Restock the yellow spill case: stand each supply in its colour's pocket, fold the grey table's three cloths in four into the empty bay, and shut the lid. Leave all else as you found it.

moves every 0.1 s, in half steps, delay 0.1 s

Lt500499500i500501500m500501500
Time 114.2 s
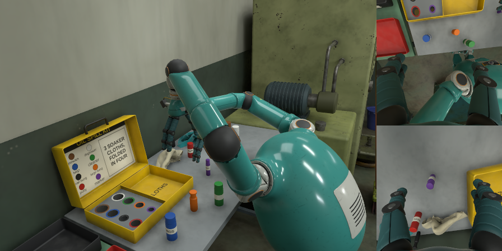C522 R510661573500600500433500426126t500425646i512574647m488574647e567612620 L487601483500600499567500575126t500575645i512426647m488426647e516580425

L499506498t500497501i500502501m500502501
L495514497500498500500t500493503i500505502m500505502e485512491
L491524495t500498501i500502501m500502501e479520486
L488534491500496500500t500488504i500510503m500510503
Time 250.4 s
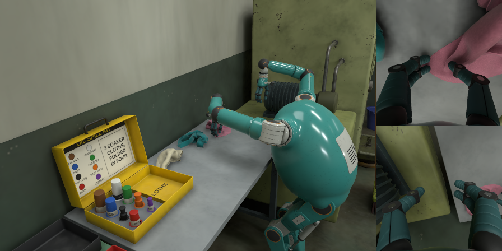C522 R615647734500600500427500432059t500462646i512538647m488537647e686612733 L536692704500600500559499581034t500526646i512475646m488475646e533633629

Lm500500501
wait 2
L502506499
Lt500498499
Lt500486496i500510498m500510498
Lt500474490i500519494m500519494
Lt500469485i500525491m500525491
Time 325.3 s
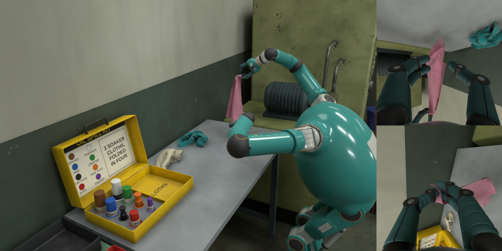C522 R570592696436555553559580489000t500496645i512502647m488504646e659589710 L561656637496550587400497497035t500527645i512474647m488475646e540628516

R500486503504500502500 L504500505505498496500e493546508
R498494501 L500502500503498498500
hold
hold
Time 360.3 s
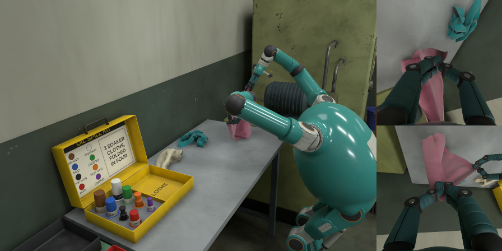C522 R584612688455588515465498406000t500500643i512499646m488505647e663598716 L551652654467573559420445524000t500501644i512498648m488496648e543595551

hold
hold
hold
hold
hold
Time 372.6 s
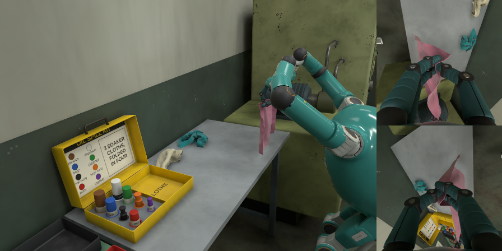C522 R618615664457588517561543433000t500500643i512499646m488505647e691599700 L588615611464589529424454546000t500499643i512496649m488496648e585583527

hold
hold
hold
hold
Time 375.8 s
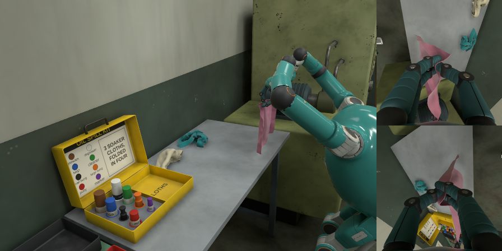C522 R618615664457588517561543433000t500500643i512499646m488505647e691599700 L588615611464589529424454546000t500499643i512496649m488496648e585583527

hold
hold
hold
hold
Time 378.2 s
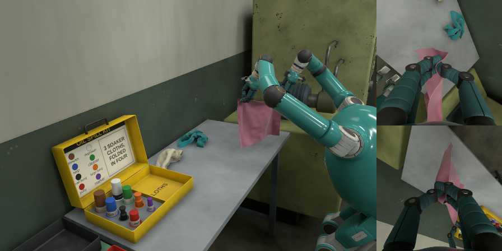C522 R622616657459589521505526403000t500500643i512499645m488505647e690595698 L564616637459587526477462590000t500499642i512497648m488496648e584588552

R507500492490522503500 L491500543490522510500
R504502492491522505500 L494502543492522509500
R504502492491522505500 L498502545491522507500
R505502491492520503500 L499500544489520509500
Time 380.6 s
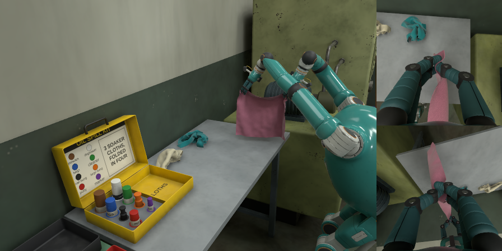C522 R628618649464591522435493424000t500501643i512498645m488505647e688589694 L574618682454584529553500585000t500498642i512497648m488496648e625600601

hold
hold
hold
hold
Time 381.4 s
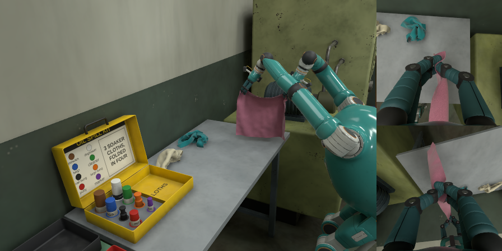C522 R628618649464591522435493424000t500501643i512498645m488505647e688589694 L574618682454584529553500585000t500499642i512497648m488496648e625600601

hold
hold
R500500500500502500500
hold
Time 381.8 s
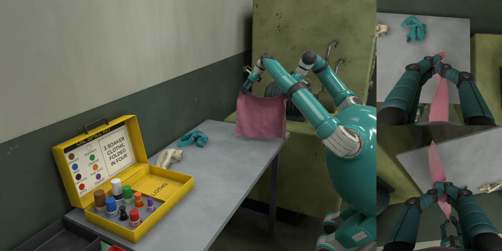C522 R628618649464591522435493425000t500501643i512498645m488505647e688589694 L574618682454584529553500585000t500498642i512497648m488496648e625600601

hold
hold
hold
hold
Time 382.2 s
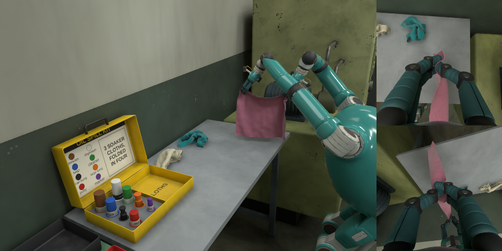C522 R628618649464591523434493425000t500501643i512498645m488505647e688589694 L574618682454584529553500585000t500498642i512497648m488496648e625600601

hold
hold
hold
hold
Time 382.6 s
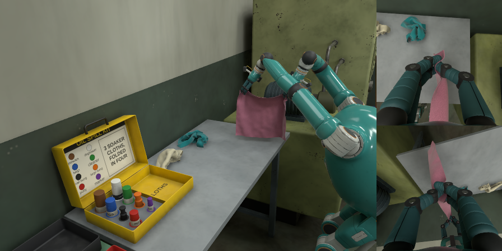C522 R628618649464591523434493425000t500501643i512498645m488505647e688589694 L574618682454584529553500585000t500499642i512497648m488496648e625600601

hold
hold
hold
hold
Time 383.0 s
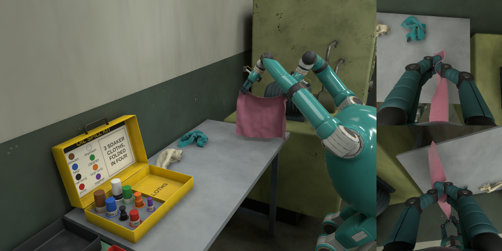C522 R628618649464591523434493425000t500501643i512498645m488505647e688589694 L574618682454584529553500585000t500498642i512497648m488496648e625600601

hold
hold
hold
hold
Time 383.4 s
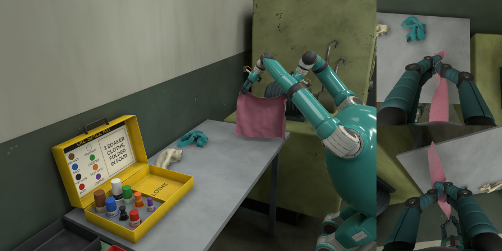C522 R628618649464591523434493425000t500501643i512498645m488505647e688589694 L574618682454584529553500585000t500498642i512497648m488496648e625600601

hold
hold
hold
hold
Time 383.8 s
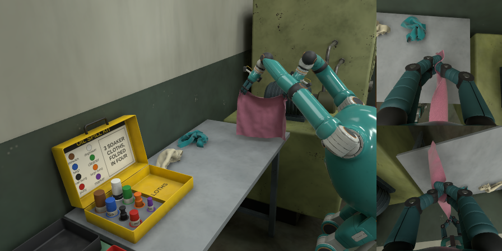C522 R628618649464591523434493425000t500501643i512498645m488505647e688589694 L574618682454584529553500585000t500498642i512497648m488496648e625600601

hold
hold
hold
hold
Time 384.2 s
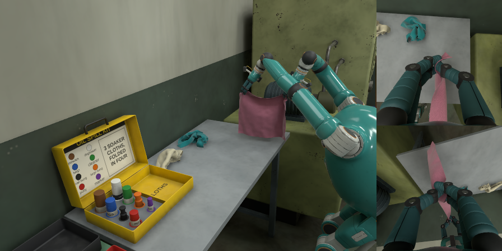C522 R628618649464591523434493425000t500501643i512498645m488505647e688589694 L574618682454584529553500585000t500498642i512497648m488496648e625600601

hold
hold
hold
hold
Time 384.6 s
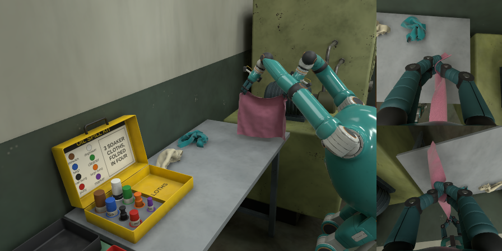C522 R628618649464591523434493425000t500501643i512498645m488505647e688589694 L574618682454584529553500585000t500498642i512497648m488496648e625600601

hold
hold
hold
hold
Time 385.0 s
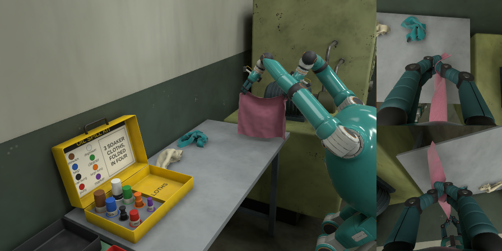C522 R628618649464591523434493425000t500501643i512498645m488505647e688589694 L574618682454584529553500585000t500498642i512497648m488496648e625600601

hold
hold
hold
hold
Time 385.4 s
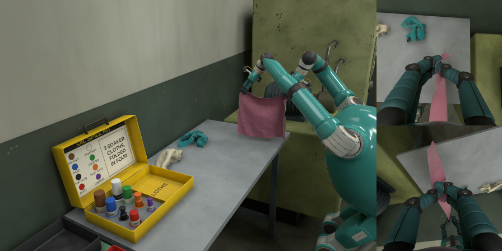C522 R628618649464591523434493425000t500501643i512498645m488505647e688589694 L574618682454584529553500585000t500498642i512497648m488496648e625600601

hold
hold
hold
hold
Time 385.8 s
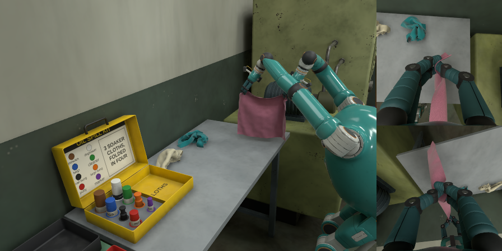C522 R628618649464591523434493425000t500501643i512498645m488505647e688589694 L574618682454584529553500585000t500498642i512497648m488496648e625600601

hold
hold
R500504500 L498502501e487494493
R502508499 L498506504e471492482
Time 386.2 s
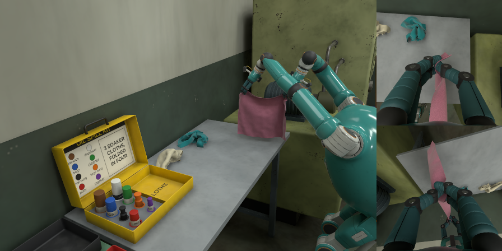C522 R628618649464591523434493425000t500501643i512498645m488505647e688589694 L574618682454584529553500585000t500498642i512497648m488496648e624600600

R500514497 L494514502500500503500
R498520497 L492520499501500504500
R495524494 L489524493
R493526488499500498500 L489528489
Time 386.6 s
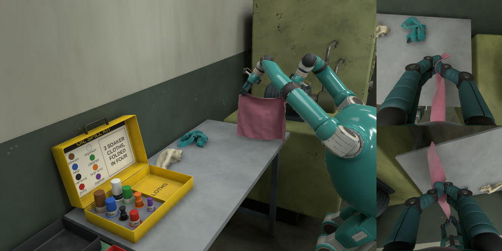C522 R627623647465591523434493425000t500501643i512498645m488505647e688591694 L573623681452582530553501585000t500498642i512497648m488496648e613597594

R488530479 L486530483
R485532474499500498500 L483532475
R481534469498502497500 L479534471500500497500
R478534466 L478534466499500496500
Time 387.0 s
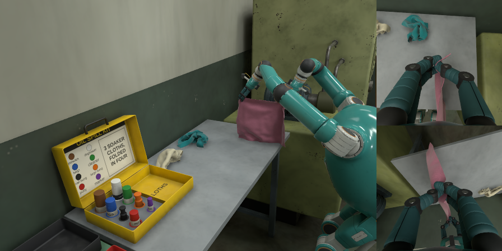C522 R624629642466591522434493425000t500501643i512498645m488505647e681591693 L569629677452583530553500585000t500498642i512497648m488496648e601597586

R478528466500500497500 L477530465499500496500
R477522465502500496500e458492472 L476524463502502496500
R476520460503502495500e454488465 L475520459505502496500
R474516457505502496500 L474516457505502496500
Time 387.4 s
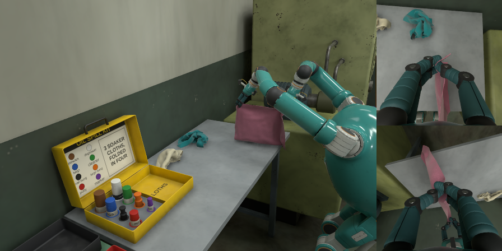C522 R619635634469592523434496425000t500501643i512498645m488505647e671590687 L564635668455583531554497584000t500498642i512497648m488496648e591597576

R472516458505502496500 L472516458505502493500
R472516458505502496500 L473516460505502493500
R474518457505502496500 L475518459503502495500
R474520457505502496500 L474522457505502496500
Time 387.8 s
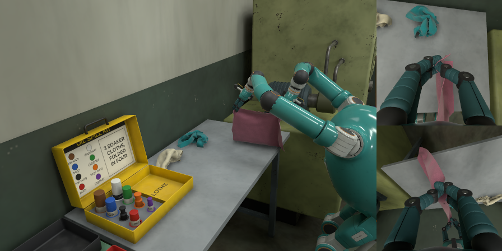C522 R612639624472592528433502426000t500501643i512498645m488505647e660589677 L558639658459584535555492583000t500498642i512496648m488496648e583599564

R476526463 L475526461502502496500
R478532466500500497500 L477532465
R480536468498500497500 L480536468498500497500
R480538468 L478540469
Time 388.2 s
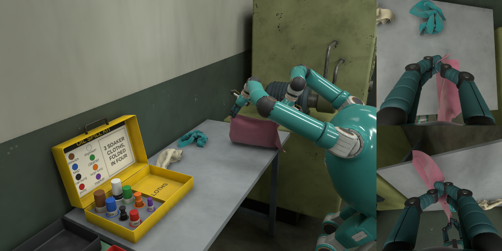C522 R608645617474592528433504426000t500501643i512498645m488505647e652592669 L554645651461585536555490583000t500498642i512496648m488496648e577602556

R478540466498500497500e470516472 L477540467500500497500
R478540466e474512470 L478540466499502496500
R480540468499500498500 L478538466
R480538468496500498500 L480538468496500498500
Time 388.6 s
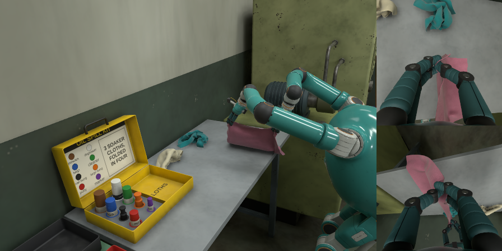C522 R603654609476593527433504426000t500501643i512498645m488505647e646595663 L549654644463586536555490583000t500498642i512496648m488496648e573607548

R481536469 L481536469
R483534472496500501500 L480536472496498501500
R483532472491500502500 L482532474493498501500
R483528475490500503500 L486530476491498502500
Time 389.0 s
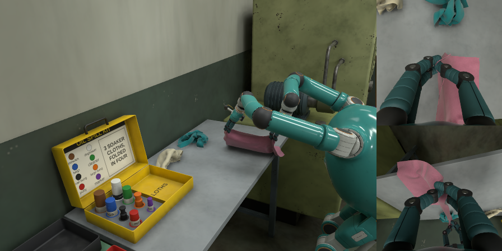C522 R599663602476594523433500426000t500501643i512498645m488505647e641600658 L544663637462587531554494584000t500498642i512496648m488496648e571610544

R485528478490498503500 L484526477491498505500
R487526480492498503500 L485526478491498505500
R490518485494498502500 L490520485493498501500
R494510489496500501500 L495512491
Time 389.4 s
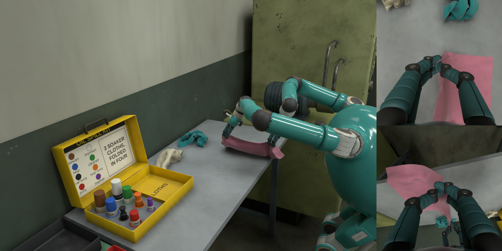C522 R596668598473595518434495425000t500501643i512498645m488505647e639604657 L541668632460588526553499585000t500498642i512496648m488496648e570611543

R498506494496500501500 L498504497498500501500
L499500498
hold
L500500500
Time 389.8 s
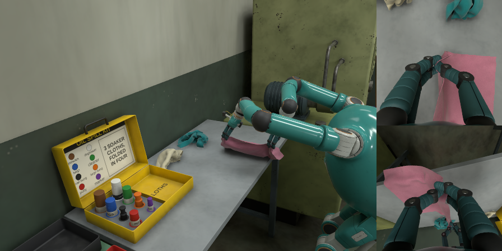C522 R596668597473595516434494425000t500501643i512498645m488505647e638605658 L541668632460588525553500585000t500498642i512496648m488496648e570611543

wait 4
R503498508 L503498508
R508496514497500500500 L508496514497500500500
R516494523494498499500 L515494526494498499500
R520494532493496498500 L520492535493498501500
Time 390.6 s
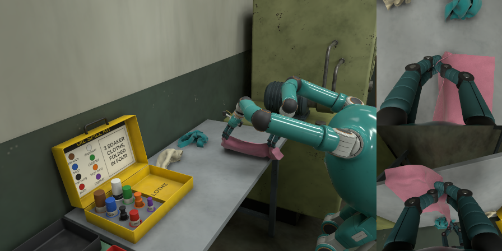C522 R597668599473595515434493425000t500501643i512498645m488505647e640605662 L542667634460588524553501585000t500498642i512496648m488496648e571611547

R525492539492496499500e529498553 L522490541491498502500
R525492539492498499500e534494552 L525490541490498500500
R525494539492498499500 L525492541490498500500
R525496539492496499500 L523494543491498502500
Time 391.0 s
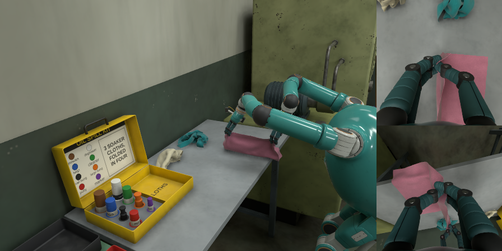C522 R603666608473596509436489424000t500501643i512498645m488505647e647605673 L548666643459590517552507585000t500498642i512496648m488496647e575610560

R524500537493496501500 L522498541493498501500
R524506537493496501500 L523506538492498499500
R523512535493496501500 L521510537491498502500
R522516534491496502500 L519514536491498502500
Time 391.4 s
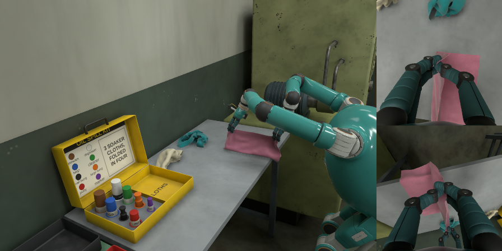C522 R608666616472596503439484423000t500501643i512498645m488505647e655607684 L553666652459590511550512586000t500498642i512496648m488497647e581611572

R522518534491496502500 L519516536493498501500
R522518534493496501500 L519516534493498501500
R521518529493496501500 L518516532491498502500
R518520526493498501500 L515518529491498502500
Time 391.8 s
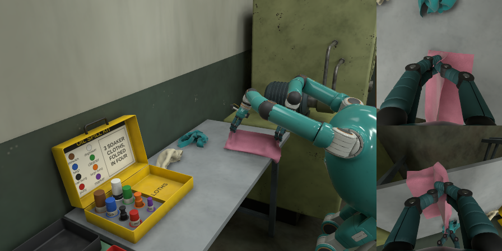C522 R613670623470595497441479422000t500501643i512498645m488505647e664612693 L557669659458591505549518585000t500498642i512496648m488497647e589615583

R516522523494498499500 L513522526494498499500
R513522520496496501500 L510522523496500498500
R512524518 L509524521493500498500
R512524518497498500500 L511522520493498498500
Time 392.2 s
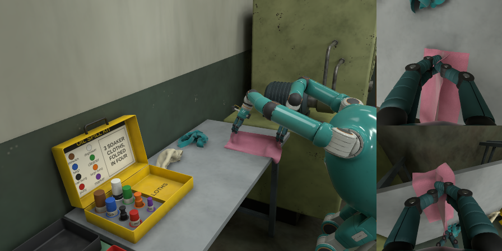C522 R616675628469595492443476421000t500501643i512499645m488505647e670616699 L560674664459591500549522585000t500498642i512497648m488497647e596620592

R511524517496496501500e526512517 L509522518494498499500
R510522515e525508516 L506520518496498501500
R509516511497498500500 L504516512497500500500
R505512506 L502512506497500500500
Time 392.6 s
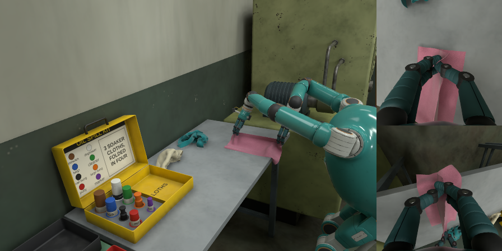C522 R618680632469595490445474421000t500501643i512499645m488505647e675619702 L562679668460592495548525584000t500498642i512496648m488497647e604625599

hold
L501502502500500500500
hold
hold
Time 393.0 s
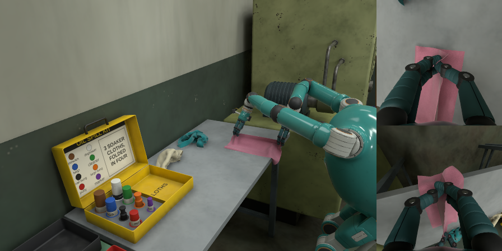C522 R618681632469595489445473421000t500501643i512499645m488505647e676619702 L562680669461592495548525584000t500498642i512496648m488497647e605626600

hold
hold
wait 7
R502506503 L501504504503500500500
R505514509500498500500 L502510509507502502500
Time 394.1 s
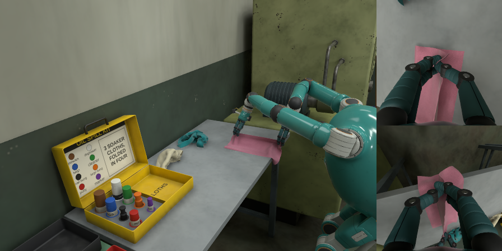C522 R618682633469595489445473421000t500502643i512498645m488506647e676619702 L562680669460592496548525584000t500498642i512496648m488497647e605626599

R507524515500498497500 L506520513512502503500
R508532517502498496500 L508528517517504505500
R508532517502498496500 L508528517515504503500
R507528515502498496500 L506524513513502500500
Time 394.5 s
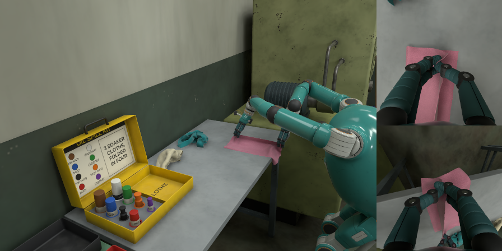C522 R620688636472595490446475419000t500502643i512498645m488506647e678623704 L564685672458590506550518585000t500498642i512496648m488497647e599626595

R504524512502498496500 L506520511512502499500
R505520509503498498500 L503516508510502500500
R503516508503498498500 L502512506507502499500
R502510503 L501508504504500499500
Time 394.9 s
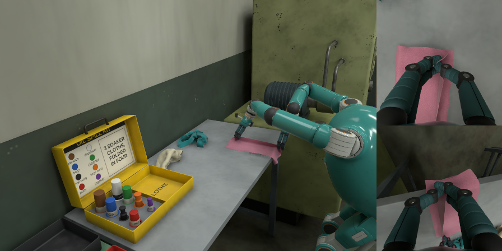C522 R621692638474596491447478418000t500502643i512498645m488506647e678625704 L565689674459590513551511585000t500498642i512496648m488496647e596627593

R501504502
hold
hold
hold
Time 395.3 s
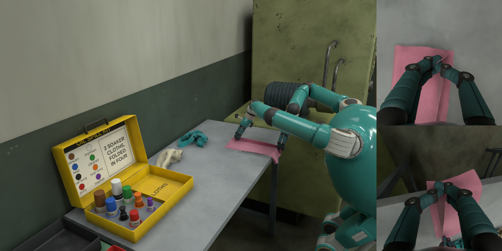C522 R621693639474596491447478418000t500501643i512498645m488506647e678625704 L565689675459590513551510586000t500498642i512496648m488496647e595627593

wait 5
Rt500523483i500480487m500475485 Lt500477484i500527483m500526485
Rt500511492i500492494m500487491 Lt500490492i500515490m500514491
Rt500490500i500511500m500505497 Lt500511501i500495497m500494498
Rt500477503i500518501m500514499 Lt500523503i500483498m500484499
Rt500474504i500523503m500515500 Lt500525505i500482499m500482500
Rt500472506i500529505m500513501 Lt500520503i500485500m500486500
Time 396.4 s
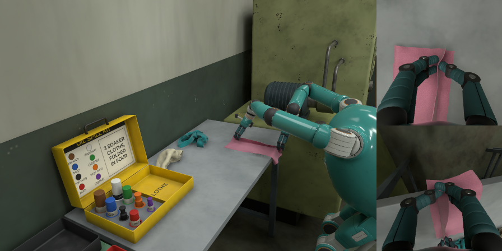C522 R621693639474596491447478418004t500491642i512507644m488517646e678625705 L565689675459590514551510586016t500517645i512484646m488484646e595627593

Rt500478504i500524503m500505500 Lt500506501i500494500m500494500
Rt500496501i500506501 Lm500499500
Rt500504500i500497500m500498500 Lt500498500i500501500
Rt500506500
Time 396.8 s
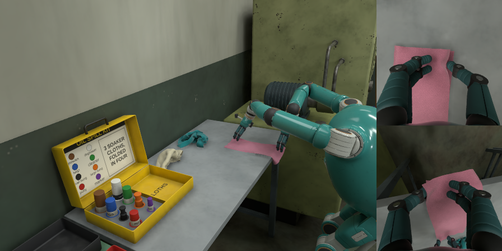C522 R621693639474596491447478418033t500474646i512525647m488522646e678625704 L565689675459590514551510586028t500523646i512478646m488478646e595627593

Lt500499500
hold
Ri500499500
Lm500501500
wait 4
R500498500503500500500 L500498500
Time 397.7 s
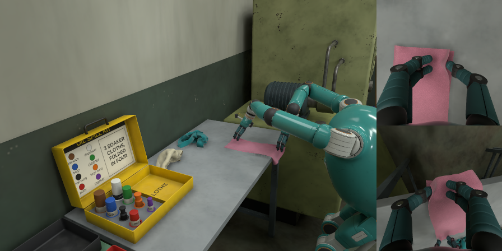C522 R621693639474596491447478418027t500477646i512521646m488521646e678625704 L565689675459590514551510586026t500522646i512479646m488479646e595627593

R503494500503498500500t500499500i500501500m500501500 L501494502502500499500t500501500i500499501m500499501
R504488502503498500500 L502488503503502500500
R507482505504498499500i500502500m500502500 L505484503503502500500t500502500i500499500m500498500
R509478505504496499500t500499500 L508480504504500499500t500501500
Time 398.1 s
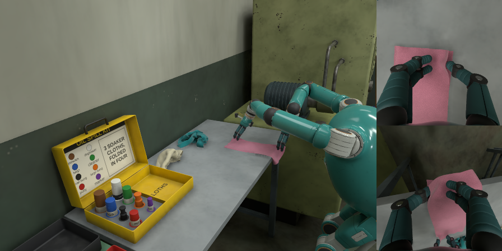C522 R622691639474596493448480417028t500477646i512522647m488521646e679623704 L565687675459590515551509585028t500523646i512478647m488478647e595626592

R511476504506496501500t500498500i500502500m500503500 L508476501504500499500t500502500i500498500m500498500
R511474504507494502500i500502500 L509472498507500499500m500498500
R512472503508490501500t500497500i500503500m500503500 L509468493510498500500t500503500i500497500m500497500
R513468500510488503500e508472497 L513466487510496500500e483464475
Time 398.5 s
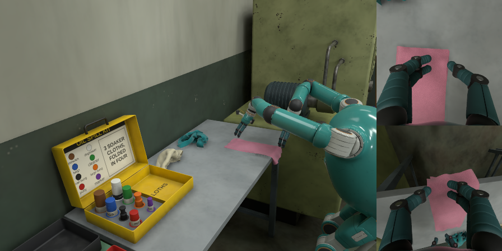C522 R624685640474596497451484414032t500475646i512524647m488524647e680620704 L567682675459589519551505586032t500525646i512476647m488476647e592621589

R516466500510486503500t500497500i500503500m500503500e510472497 L514462486510494500500t500503500i500497500m500497500
R516468500510486503500e512474499 L514462486510494500500
R514472502507488502500t500498500i500502500m500502500 L513468487508496501500t500502500i500498500m500498500
R508476501507492502500 L508472491506498501500
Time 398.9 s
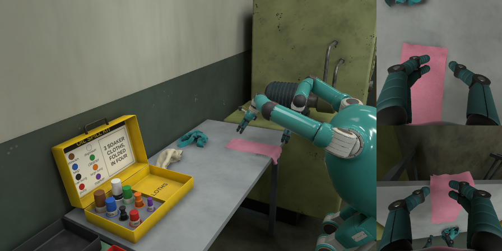C522 R627678640471596501461489409038t500472646i512527647m488527647e683614704 L570673673458587525548498588038t500528646i512473647m488473647e589614583

R507486499504496502500 L506484495504498499500i500499500
R503494500 L503492498
hold
hold
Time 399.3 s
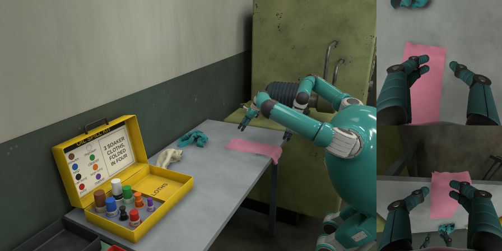C522 R628675640470595502464491407040t500471646i512528647m488528647e684613704 L571670671458587527547496588040t500529646i512472647m488472647e588612582

hold
hold
hold
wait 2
B497499500
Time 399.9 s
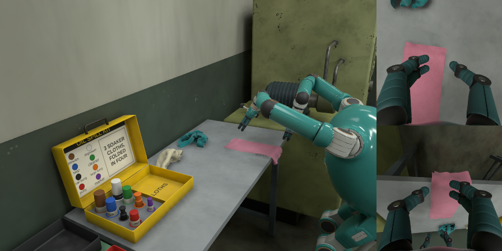C522 R628675640470596502464491407040t500471646i512528647m488528647e684613703 L571670672458587527547496588040t500529646i512472647m488472647e588613582

B486498500
B472496500
B458494500
B449493500
